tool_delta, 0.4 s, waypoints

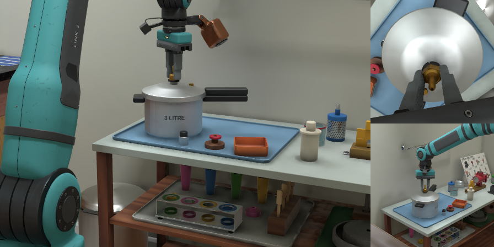R -28 316 1654, 0 100 0, -56 0 83, 25. Camera 488, 0 27 96, 100 -1 0

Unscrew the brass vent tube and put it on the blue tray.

R499500500500500467495
